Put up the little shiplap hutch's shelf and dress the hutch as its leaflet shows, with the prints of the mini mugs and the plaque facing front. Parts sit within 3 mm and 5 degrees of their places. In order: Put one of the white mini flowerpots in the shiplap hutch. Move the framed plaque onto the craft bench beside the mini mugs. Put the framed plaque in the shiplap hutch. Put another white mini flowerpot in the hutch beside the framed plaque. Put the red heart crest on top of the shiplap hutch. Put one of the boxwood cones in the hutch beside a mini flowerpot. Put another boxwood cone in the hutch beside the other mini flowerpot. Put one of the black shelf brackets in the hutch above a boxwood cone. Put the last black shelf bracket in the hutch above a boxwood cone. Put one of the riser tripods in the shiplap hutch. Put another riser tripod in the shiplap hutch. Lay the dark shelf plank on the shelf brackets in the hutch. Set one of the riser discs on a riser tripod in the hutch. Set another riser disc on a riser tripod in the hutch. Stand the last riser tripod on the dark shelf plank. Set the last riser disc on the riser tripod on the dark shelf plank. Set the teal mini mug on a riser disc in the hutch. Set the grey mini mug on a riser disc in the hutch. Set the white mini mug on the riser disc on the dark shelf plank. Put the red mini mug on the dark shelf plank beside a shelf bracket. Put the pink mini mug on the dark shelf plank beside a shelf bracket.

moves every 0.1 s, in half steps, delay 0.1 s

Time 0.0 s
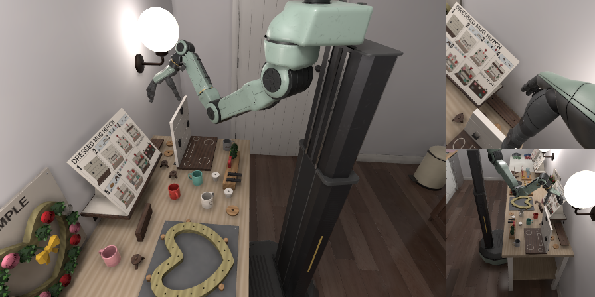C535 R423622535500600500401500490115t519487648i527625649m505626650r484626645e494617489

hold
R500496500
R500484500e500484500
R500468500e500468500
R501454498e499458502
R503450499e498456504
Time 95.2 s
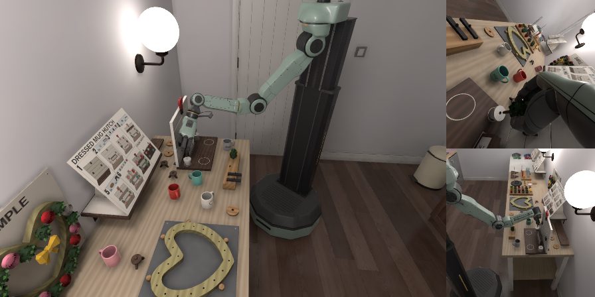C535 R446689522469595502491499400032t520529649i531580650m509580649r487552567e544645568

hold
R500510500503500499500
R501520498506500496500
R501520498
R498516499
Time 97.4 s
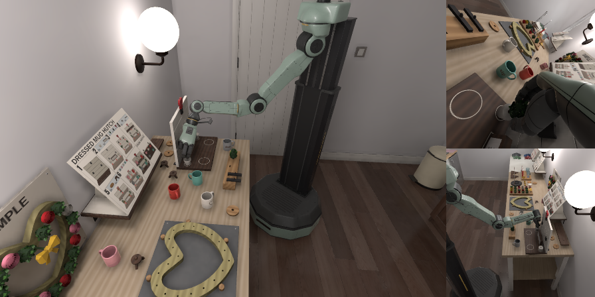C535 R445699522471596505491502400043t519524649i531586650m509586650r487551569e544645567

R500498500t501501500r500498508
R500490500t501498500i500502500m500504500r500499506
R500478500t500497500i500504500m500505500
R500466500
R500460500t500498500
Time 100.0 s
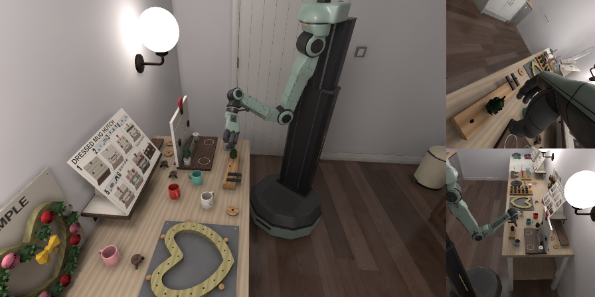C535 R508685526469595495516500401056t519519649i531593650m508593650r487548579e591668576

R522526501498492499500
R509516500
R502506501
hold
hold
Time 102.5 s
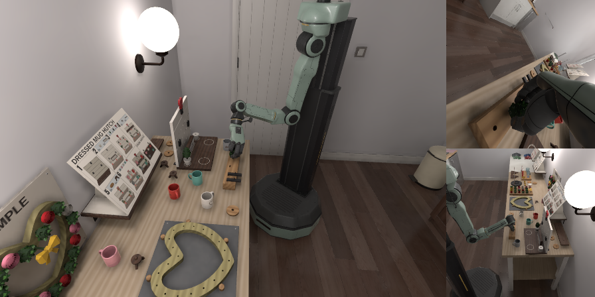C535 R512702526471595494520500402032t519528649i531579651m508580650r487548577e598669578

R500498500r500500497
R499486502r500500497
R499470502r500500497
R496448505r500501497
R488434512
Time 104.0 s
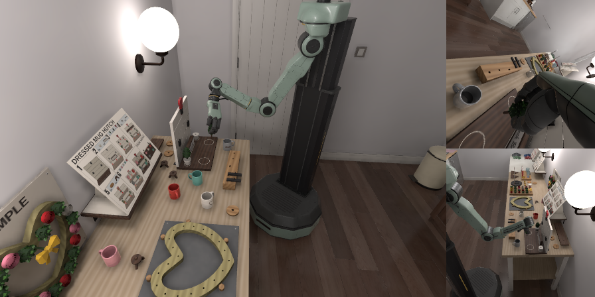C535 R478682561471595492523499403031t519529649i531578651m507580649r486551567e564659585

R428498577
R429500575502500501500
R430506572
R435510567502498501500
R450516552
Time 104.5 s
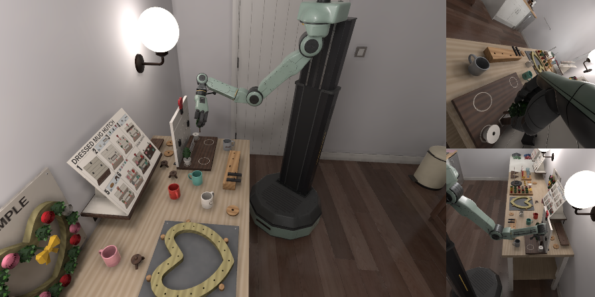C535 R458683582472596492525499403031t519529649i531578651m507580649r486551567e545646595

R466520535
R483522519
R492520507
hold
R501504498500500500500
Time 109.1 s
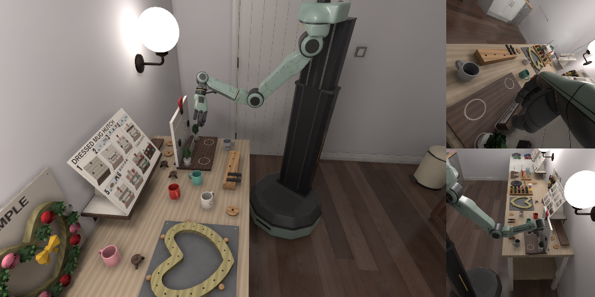C535 R463678569475597498515501401031t519532649i531582650m508582650r487548579e548649589

R556494405499508497500i500499500m500499500r500500501
R556498407499506497500t500505499i500497499m500498499r500500499
R556502407499506497500t500500501i500499500m500499500r500501500
R557506407499506497500t500503499i500498500m500498500r500500499
R557508407499506497500t501507498i499496499m500496499r500500498
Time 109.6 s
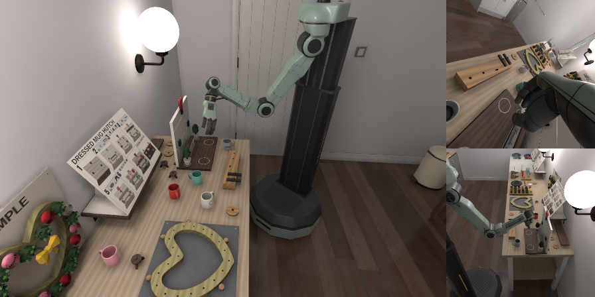C535 R479678543476597500508502400024t520536649i531578650m508579649r487549579e562658578

R556510407497506497500t500499500i500500501m500499500r500500501
R555514408498506499500i500501501r500500501
R555516408498506499500
R555518408498506499500
R554522410498506499500
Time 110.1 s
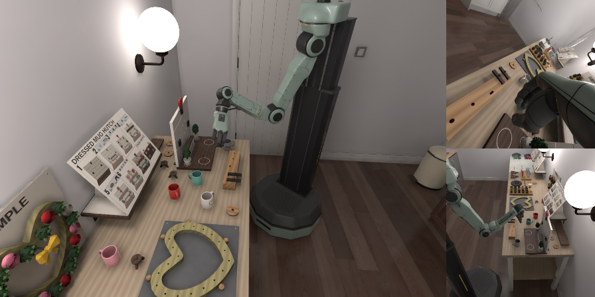C535 R494682516478598501501501400023t519535649i530578650m508577649r487548580e575663569

R556526411499506497500
R554530410499506497500
R553534412498506499500
R552536414496508498500
R551540418496510498500
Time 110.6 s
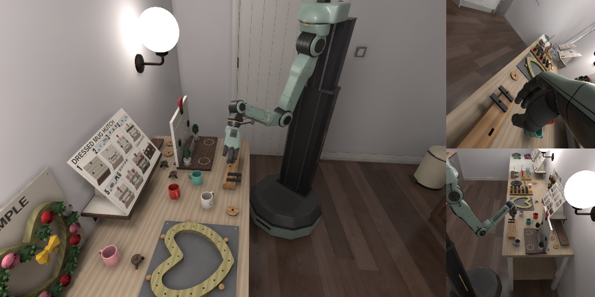C535 R508689494480598503495502400024t519535649i530578650m508578649r487548580e583665565

R543542429498508499500
R532540444498508499500
R520536465498508499500
R511528481498506499500
R503514493498504499500
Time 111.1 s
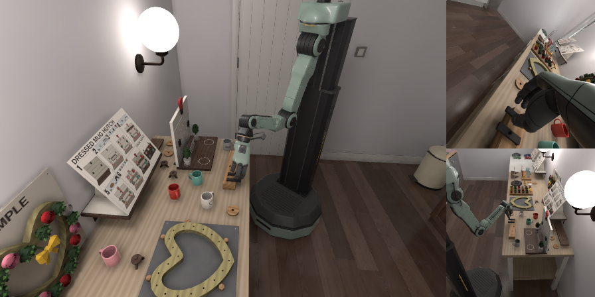C535 R517700478481598504486501401024t519535649i530578650m508578649r487548580e589666562

R501504498
hold
hold
R497512501498500499500
R497524503
R497528503
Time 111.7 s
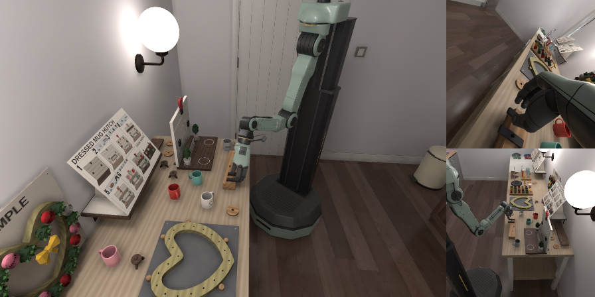C535 R517703478482598503486500401024t519535649i530578650m508578649r487548580e589666563

R499526502497500501500t500501500i500497499m500499500
R500520500t500505500i500494499m500496500
R500514500i500494500
R500508500m500496500
Rt500504500i500496500m500496500
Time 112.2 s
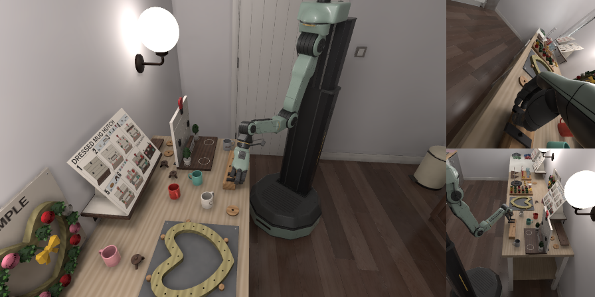C535 R517708478482598502486499401016t520538649i530573650m508575649r487548580e590666564

Rt500499500i500494500m500496501
Ri500499500m500499501
Rt501507498i499497499m500499499r500500499
Rt502516496i499496498m500497498r500500496
Rt502520494i499492497m499494497
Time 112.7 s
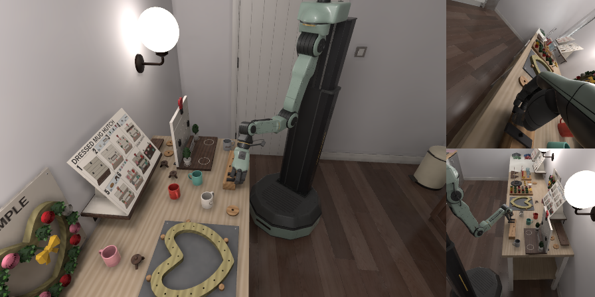C535 R517708478482598501486499401014t519538649i531570650m508572650r487548579e590667564

R500502500m499493497r500500496
R500500500i498490497m499492497r500500497
R500486500r500500497
R498468499r500500497
R498446499r500501497
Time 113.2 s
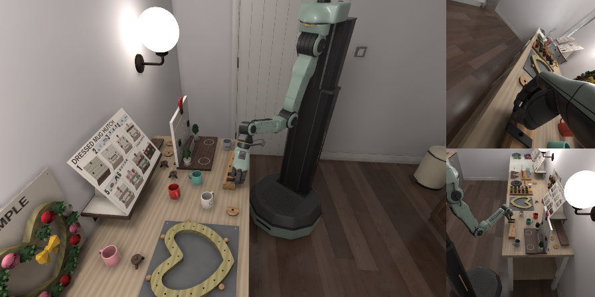C535 R517706478482598502486499401011t519541648i530571650m508572649r487549573e590666563

R493428506
R472424523500498500500r500501497
R449428540
R434438554501498498500
R427448559503498499500i499490496r500501498
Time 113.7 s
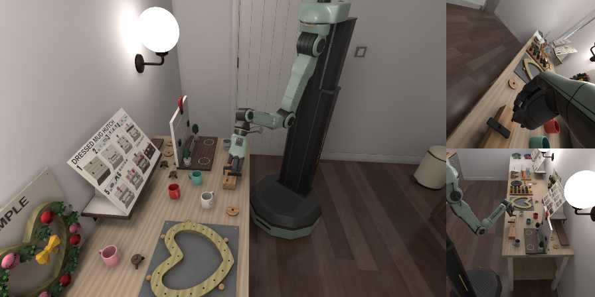C535 R511689483481598501487498401011t519541648i530570650m508572650r487550569e584665561

R424452562502498501500
R424454562
R424458562
R422460561
R422462561500498500500
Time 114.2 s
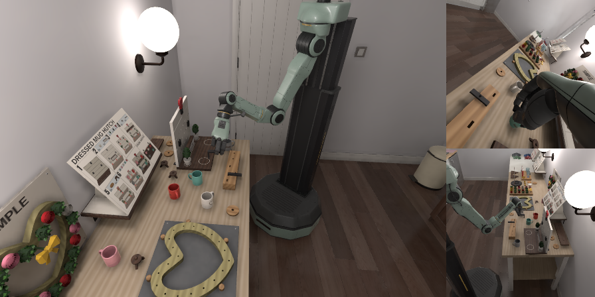C535 R488675502481598501488499401011t519541648i531570650m508572650r487551567e565658562

R422464561
R422466561502500501500
R420468560
R419474558502498501500
R421480552
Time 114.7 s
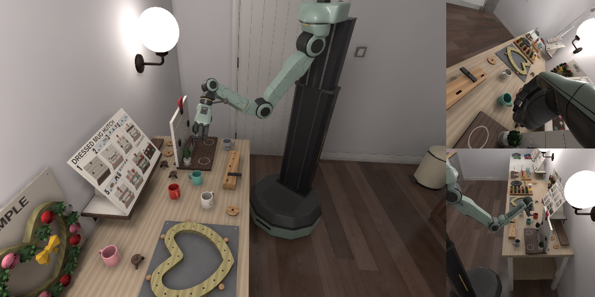C535 R468667517482598501489499401011t519541648i531570650m508572650r487551567e551650566

R435490541
R451500526499500502500
R467508514
R480512504501500503500
R491508500
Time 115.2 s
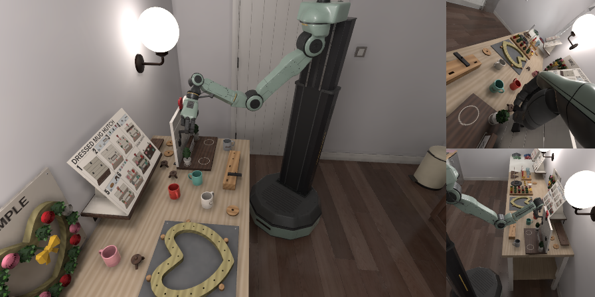C535 R452665527482598500491499400011t519541648i531570650m508572650r487551567e539641570

hold
hold
hold
R500506500498504504500
R498510499497506507500
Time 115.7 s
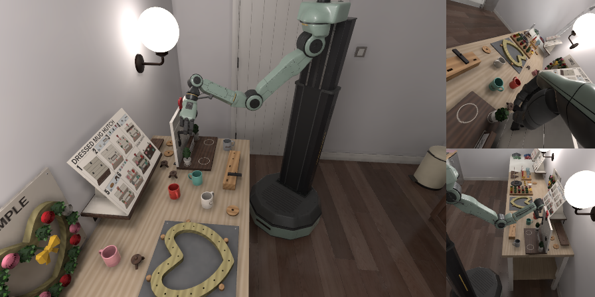C535 R451666527481598501491499400011t519541648i531570650m508572650r487551567e539640570

R500512500
R500516500
R500522500
R500528500
R500530500
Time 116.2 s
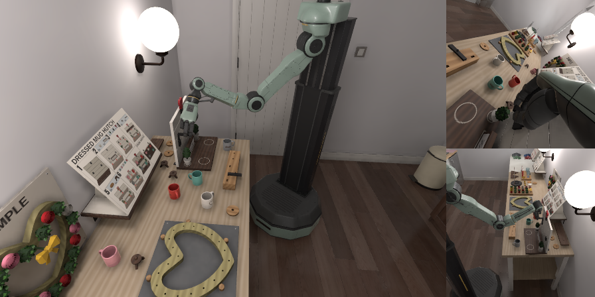C535 R450671527478598500488497401011t519541648i531570650m508572650r487551567e542643570

R500530500
R500526500
R500520500
R502510501
hold
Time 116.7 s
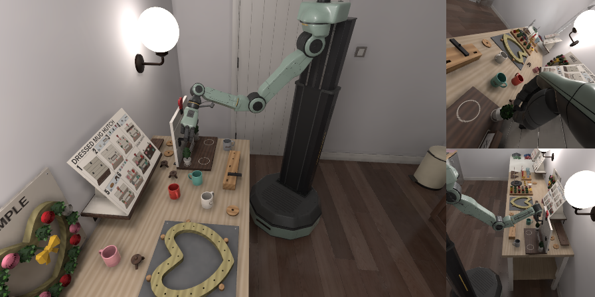C535 R450678527478598500488498401011t519541648i531570650m508572650r487551567e544645571

R500500500
Rm500491496r500501500
Rt501513496i499493498m500493497
Rt500504499i500498499m500498499
Rt500499500i500501500m499500500r500499500
Rm499501500
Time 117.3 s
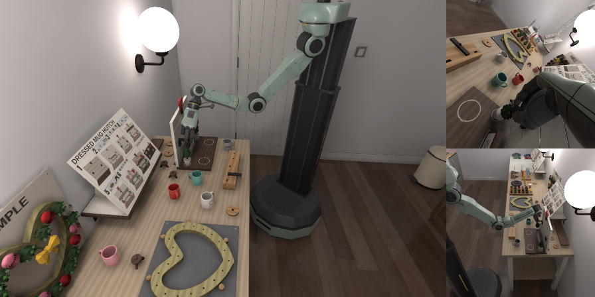C535 R450679527478597500488497401012t519540649i531571650m508572650r487552567e544645571

Ri500501500m500501500
Rt500499500i500501500m500501500
Rt500497500i500503500m500503500
Ri500503500m500503500
Rr500500501
Ri500502500r500498506
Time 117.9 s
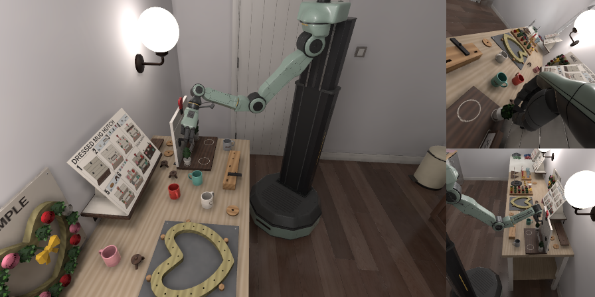C535 R450679527478597500488497401020t519536649i531575650m508576650r487551567e544645571

R500498500r500499506
R500488500r500499507
R500478500r500499507
R500472500r500499506
R500470500
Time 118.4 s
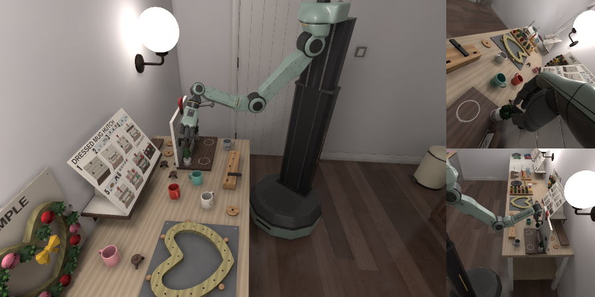C535 R450675527478597500488497401021t519536649i531576650m508576650r487548577e543644570

R500480500
hold
hold
R512490492t500498500i500502500m500501500
R529484485500502500500
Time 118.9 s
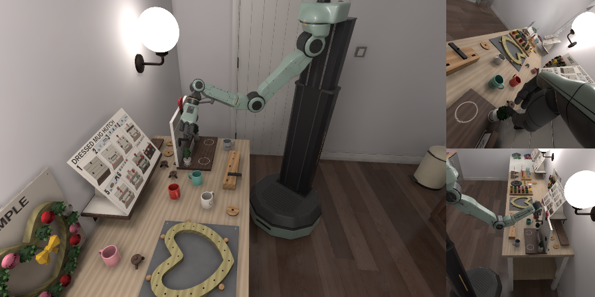C535 R451672527478598500488497401021t519536649i531576650m508576650r487548579e542644570

R553494469
R576508458
R588520452503500499500
R588528450
R588532450
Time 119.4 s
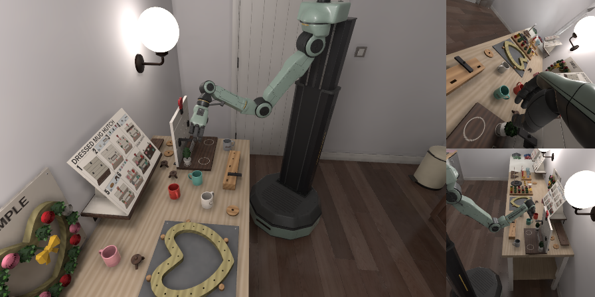C535 R467672518477597501487498401024t519534649i531578650m508577650r487548579e554652567

R590534451500500500500
R590538451
R590540451
R588540450500500500500
R586544451
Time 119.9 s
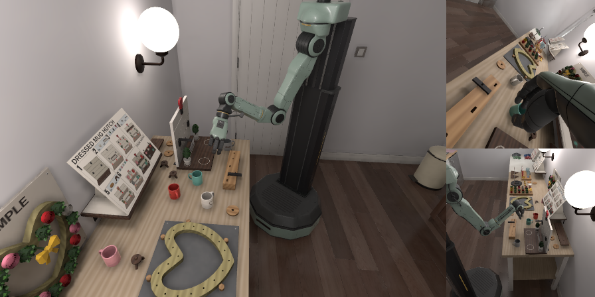C535 R492682504477597502487499401024t519534649i531578650m508577650r487548579e575662565

R585548453501500498500
R582548456
R569546463500500500500
R554544472
R535538481500500500500
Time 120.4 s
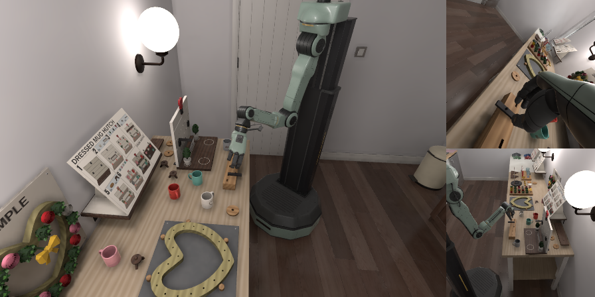C535 R514695492477597503486500401024t519534649i531578650m508577650r487548579e592667568

R518528490
R506516496500500500500
hold
R500500500
hold
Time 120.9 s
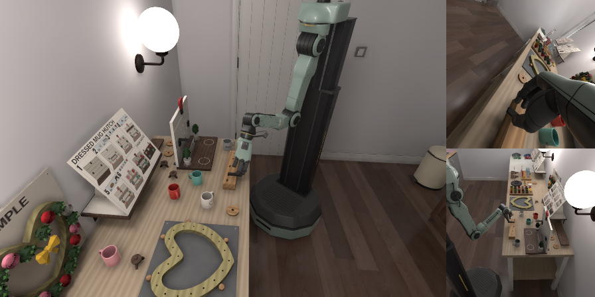C535 R519701489477597504486500401024t519534649i531578650m508577650r487548579e596668570

R500502500
R497510501
R497520501
R500526500
R500526500t500502500i500498500m500498500
R500520500t500505500i500494500m500495500
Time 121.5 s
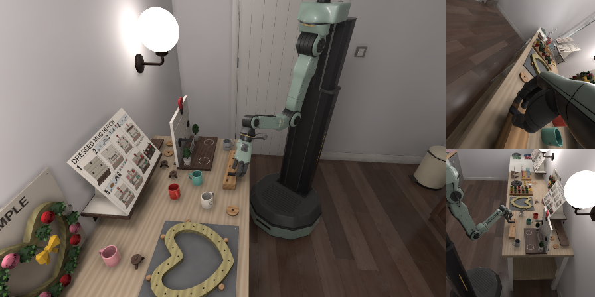C535 R519706489477597504486500401024t519534649i531578650m508577650r487548579e597668570

R500516500
Rt500505500i500494500m500495500
Rt500504500i500494500m500495500
Rt500499500i500494500m500498500
Rt501504499i499498499m500498499
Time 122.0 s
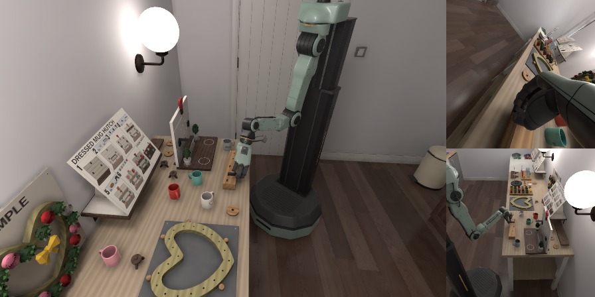C535 R519708489477597504486500401014t519539649i531571651m508572650r487548579e597668571

Rt501512497i498496498m500496498r500501497
Rt502519494i498495497m500494497r500500496
Rt502519494i499492497m500493497
Rt502518494i499490497m500491496r500500497
R500498500r500500497
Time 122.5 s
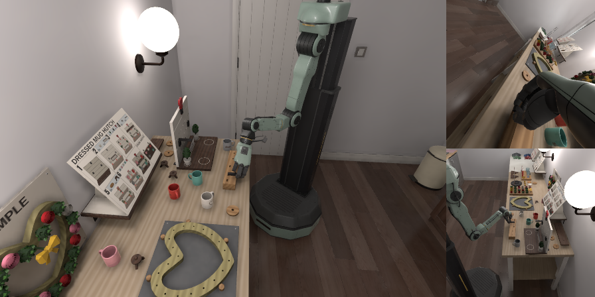C535 R519709489477597504486500401011t519541648i531571650m508571650r487548576e597669571

R500486500m499491496r500500497
R500470500r500501497
R498450499r500501497
R496436505
R481432528r500501497
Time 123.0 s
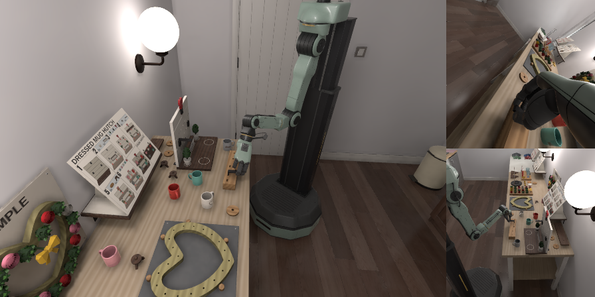C535 R519700489476597503486500401011t519541648i531570650m508571650r487549571e595668569

R465438552500498500500
R457448571
R453458580r500501498
R449464582
R448466582
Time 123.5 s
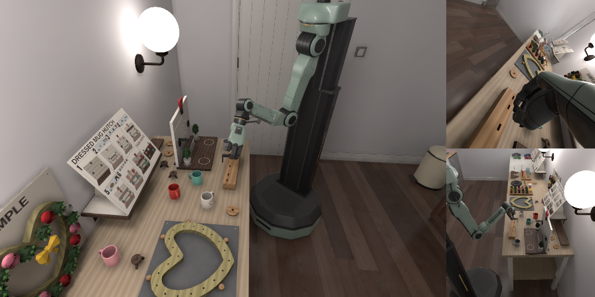C535 R509685506476597502487499401011t519541648i531570650m508571650r487551568e589667571

R449468584503498499500
R449468584
R449472584500500500500
R447472583
R447472583502500501500
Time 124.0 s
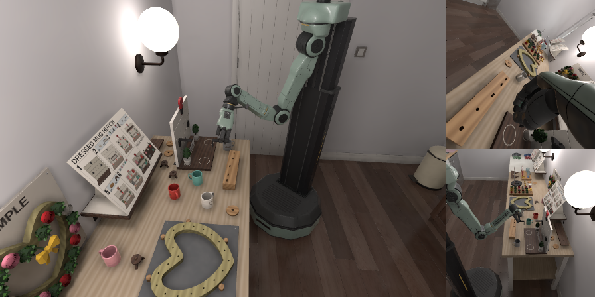C535 R494677529476597502488499401011t519541648i531570650m508571650r487551567e577664575

R447474583
R447476583
R447474583502498501500
R447474583
R447478583
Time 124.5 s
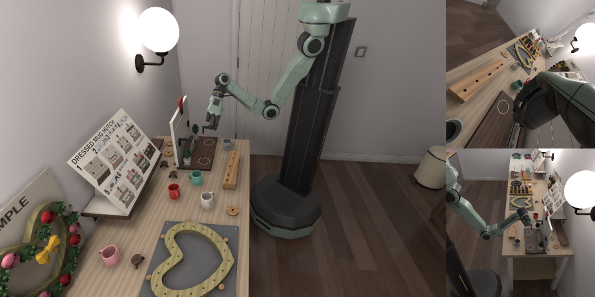C535 R480669553476597502489499401011t519541648i531570650m508571650r487551567e563658582

R445480583
R444480580
R444484576
R446490570500498500500
R455496552
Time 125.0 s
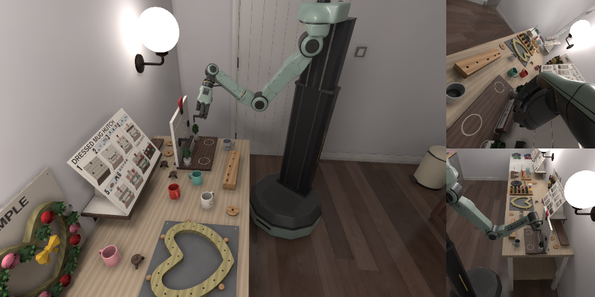C535 R464664575476597501489499401011t519541648i531570650m508571650r487551567e548649593

R463502534
R473508516
R482512505
R491508500
R498502499501500503500
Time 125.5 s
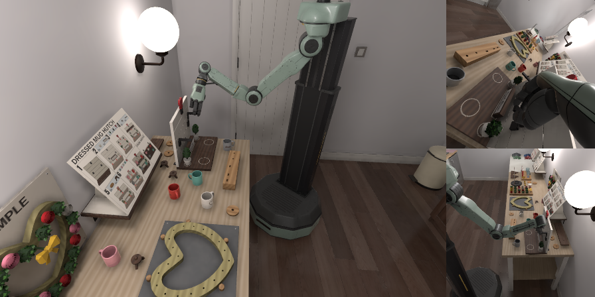C535 R456666582476597501490499400011t519541648i531570650m508571650r487551567e544645595

hold
hold
R501504498499502502500
R498508499497504501500
R498512499
